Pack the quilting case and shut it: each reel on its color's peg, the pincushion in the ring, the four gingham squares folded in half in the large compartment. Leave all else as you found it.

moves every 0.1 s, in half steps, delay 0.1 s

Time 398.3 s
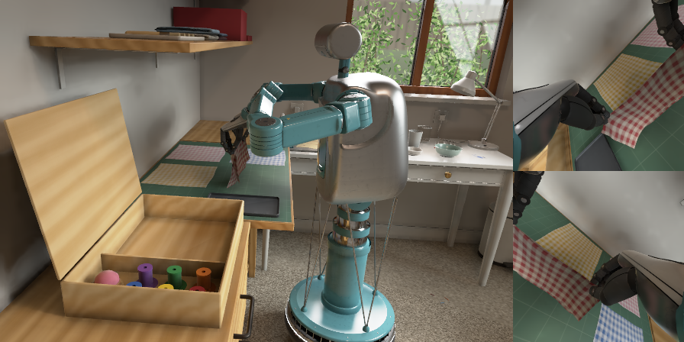C519 R490593630495600500401495516000t516542622i523553624m505552623e523555699 L483593583495600501599505484000t515458624i525454624m506456624e512561506

R478456494501492518500 L491456496502492515500
R476456495501492518500 L490456494500492516500
R479458496502492515500 L490456494501492518500
R480462498502494515500 L491462496502492515500
R485470497501494513500 L494470497502494511500
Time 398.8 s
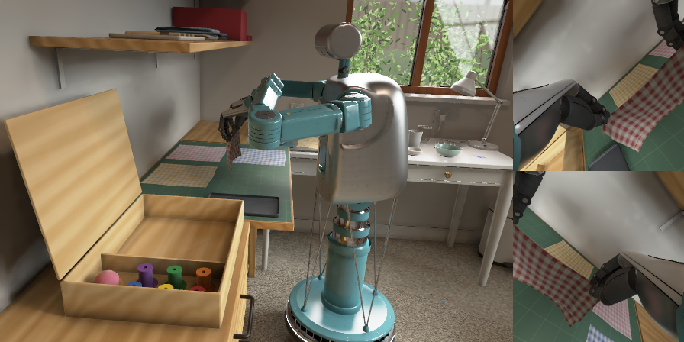C519 R484581629480598502402480509000t516542622i523553624m505552623e522550699 L480581582479598501597521491000t515458624i525454624m506456624e511556507

R487478498501496509500 L495480499500496507500
R492486498500498504500 L496486498500498504500
hold
R500498500 L500498500501500502500
hold
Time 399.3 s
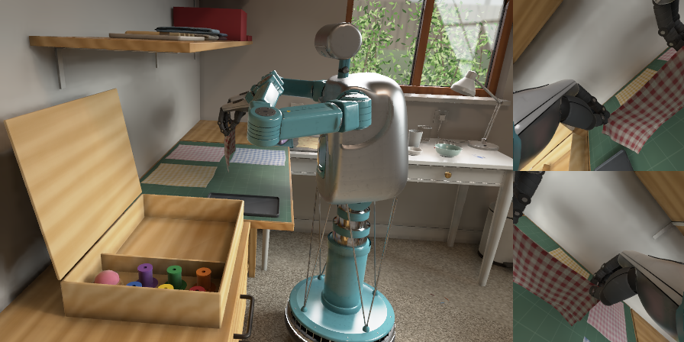C519 R481577629474597502404474506000t516542622i523553624m505552623e522548699 L479576581475597502597525494000t515458624i525454624m506456624e510554508

R500500500
hold
hold
hold
R498496501 L497496499
R496490500 L496490500
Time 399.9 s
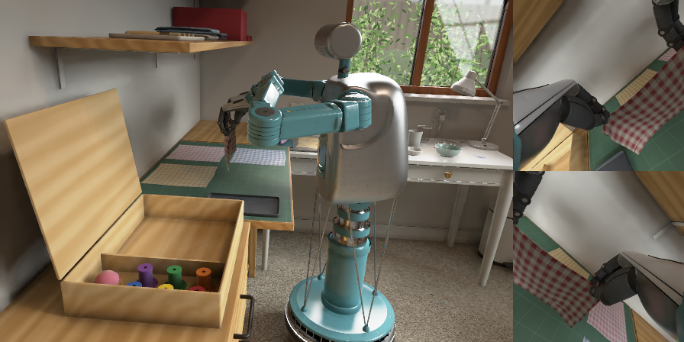C519 R481577629474597502404474506000t516542622i523553624m505552623e522548699 L479576581474597502596526494000t515458624i525454624m506456624e510554508

R494484501 L496484500
R493480500e500482500 L493480500e498482501
R493478500 L491478501
R493478500 L493478500
R494484501 L496484500
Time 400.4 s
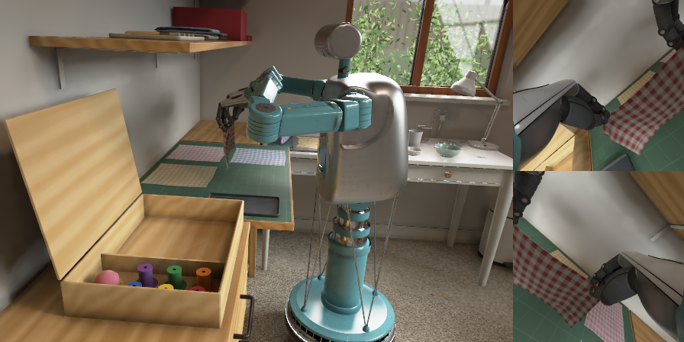C519 R480572629474597502404474506000t516542622i523553624m505552623e522545699 L477572581474597502596526494000t515458624i525454624m506456624e510551508

R496490500 L496490500
hold
R500498500
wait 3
B500501500
B500504500
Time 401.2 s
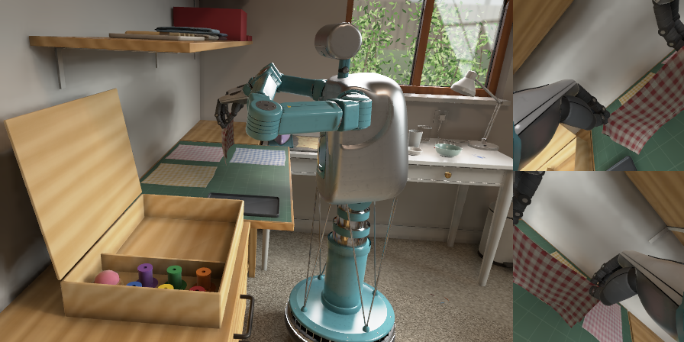C519 R479570629474597502404474506000t516542622i523553624m505552623e522543699 L476570581474597502596526494000t515458624i525454624m506456624e510550508

B500511500
B500520500
B500528500
B500535499
B500541499
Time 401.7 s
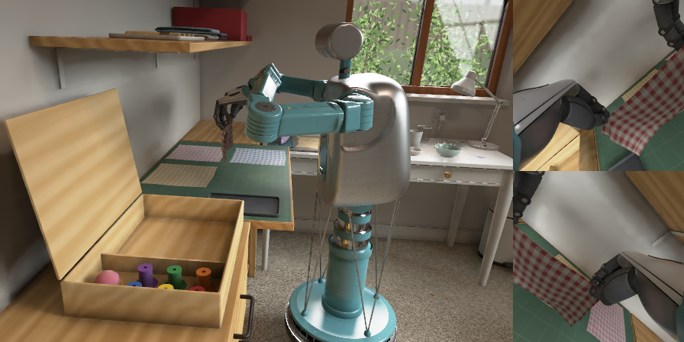C519 R478570621474597501404474506000t516542622i523553624m505552623e522543691 L475570573474597502596526494000t515458624i525454624m506456624e509550500

B500547500
B500553500
B500558499
B500562499
B500565499
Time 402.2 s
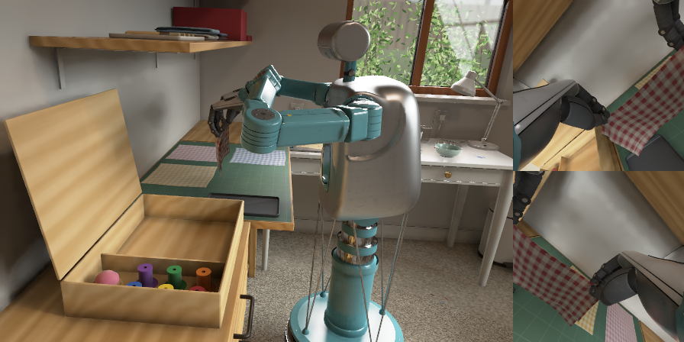C519 R477570594474597502404474506000t516542622i523553624m505552623e520543663 L474570546474597502596526494000t515457624i525454624m506456624e507550473

B499567500
B499568500
B500568499
B500567499
B500566499
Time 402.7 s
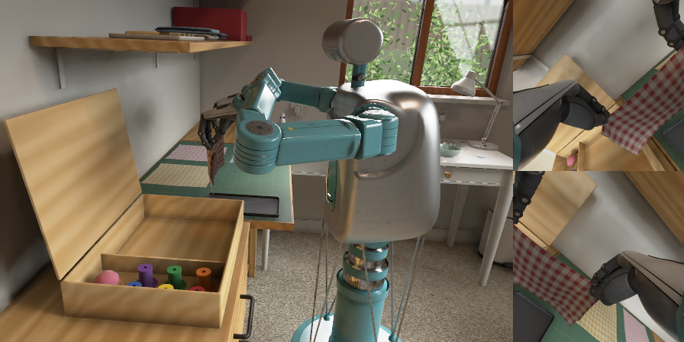C519 R475570556474597502404474507000t516542622i523553624m505552623e518543626 L472570508474597502596526494000t515457624i525454624m506456624e505550435

B500564499
B500561500
B500556500
B500551499
B500545499
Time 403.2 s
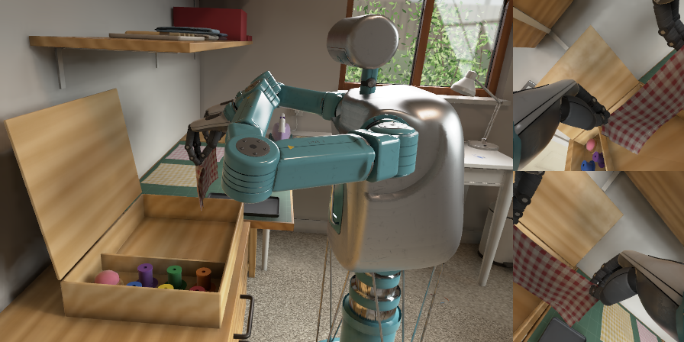C519 R472570521474597502404474507000t516542622i523553624m505552623e516543591 L469570473474597502596526494000t515457624i525454624m506456624e502550400

B500539500
B500532500
B500525500
B500517500
B500509500
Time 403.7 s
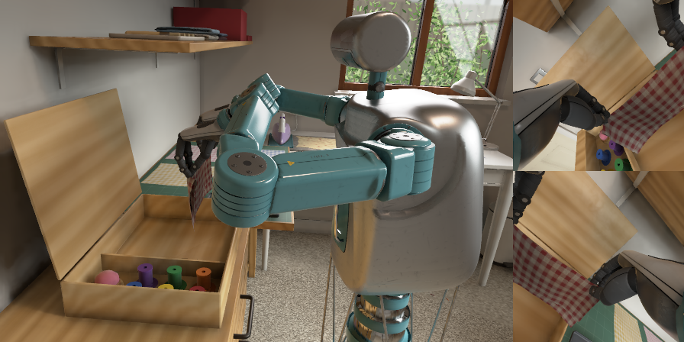C519 R471570501474597502404474507000t516542622i523553624m505552623e515543570 L468570453474597502596526493000t515457624i525454624m506456624e501550380

hold
hold
hold
hold
hold
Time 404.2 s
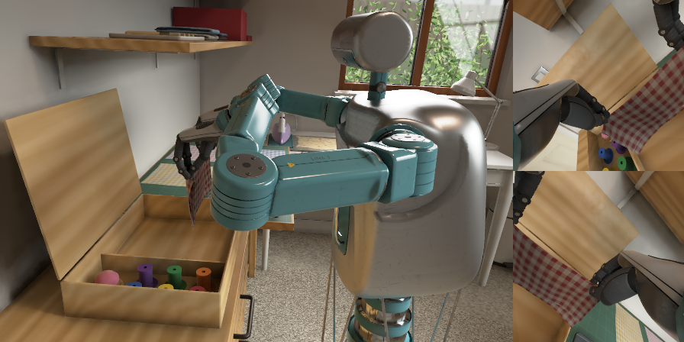C519 R471570499474597502404474507000t516542622i523553624m505552623e515543568 L467570451474597502596526493000t515457624i525454624m506456624e501550378

hold
hold
R503506501 L503506501
R506514499 L507514500
R511524498 L512524500
R515530498 L515532498
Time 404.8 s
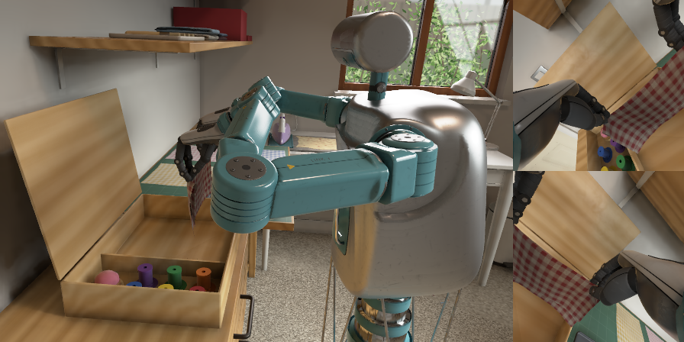C519 R472572499474597502404474507000t516542622i523553624m505552623e515544568 L468572451474597502596526493000t515457624i525454624m506456624e501551378

R518538499 L520538498
R521542499500498500500 L522540498
R521542499 L521542499
R521542499 L520542498500498500500
R518544499 L520544498
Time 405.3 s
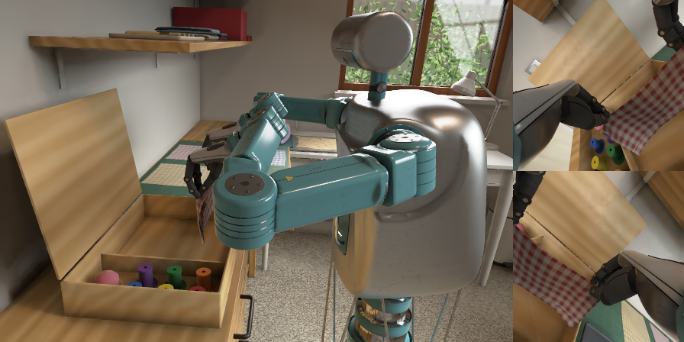C519 R477582498474597502404474506000t516542622i523553624m505552623e515550569 L474582451474597502596526493000t515457624i525454624m506456624e502557377

R516542500e504518502 L518542499e503518498
R504540500 L507540500
R491536501 L493536500
R478534502 L477534500
R469532502 L469532502
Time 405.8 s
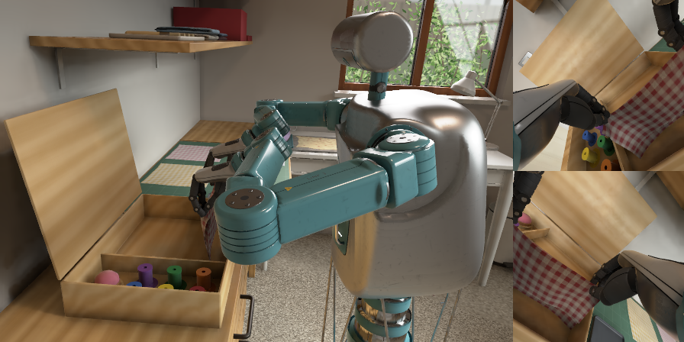C519 R478593498474597502404474506000t516542622i523553624m505552623e516556569 L475593450474597502596526494000t515457624i525454624m506456624e503562376

R464532502500498500500 L464530502
R462530502 L463530501500500500500
R462528502 L463530501
R463530501e500508496 L464530502
R464528502e499506494 L464528502
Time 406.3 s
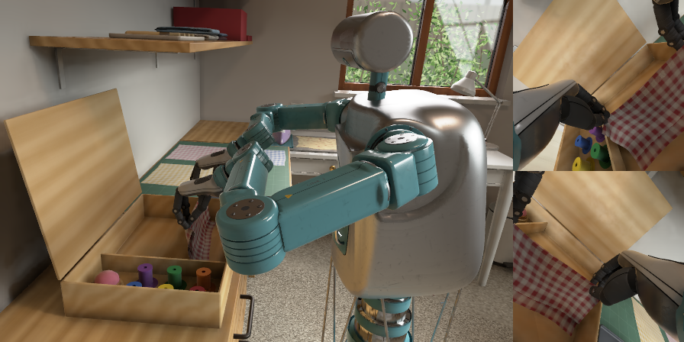C519 R468601499475597502403475505000t516542622i523553624m505552623e517560570 L465601451475597501597526494000t515457624i525453624m506456624e504566375

R464528502e499508494 L462528502
R464528502 L462528502
R462528502 L462528502
R462528502 L464528502e497504506
R463528501 L464530502
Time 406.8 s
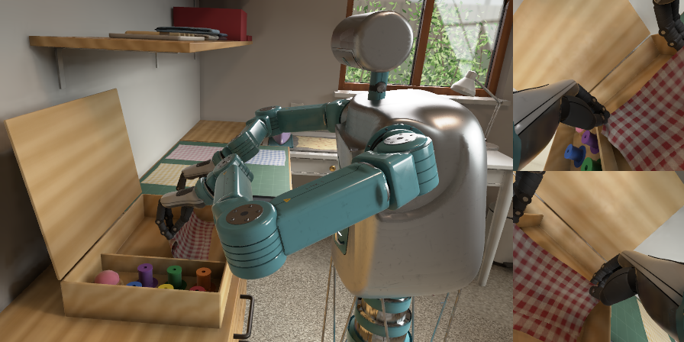C519 R458609499475597502403475505000t516542622i523553624m505552623e516563568 L455609452475597502597525494000t515457624i525453625m506456624e504569376

R463530501 L462528502
R463530501 L463528501
R464528502 L463528501
R463528503e494506485 L462530502
R462528502 L463530503
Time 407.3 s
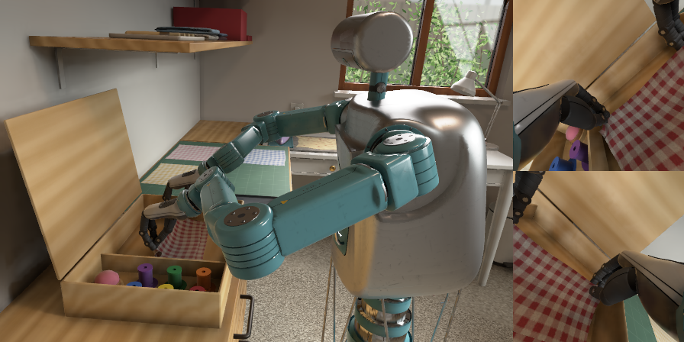C519 R448617500475597502403475506000t516542622i523553624m505552623e515566565 L445617452475597502597526494000t515457624i525453625m506456624e504571379

R463526501 L464528502
R469524502 L469524499
R475520501 L475518501
R482514501 L482514501
R488508500 L488508500
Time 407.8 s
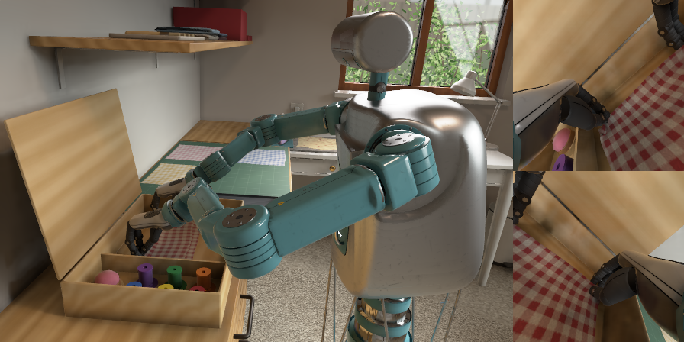C519 R439624501475597501403475505000t516542622i523553624m505552623e514569560 L437623453475597502597526494000t515457624i525453625m506457624e503574383

R496504500 L494504501
hold
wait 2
Rt501506498i499496499m500499499 Lt501488495i497505498m500501498
Rt500496501i500505501m501507501 Lt500500498i499494501m501490501
Rt499485502i501514501m501516502 Lt500515500i501481502m501480502
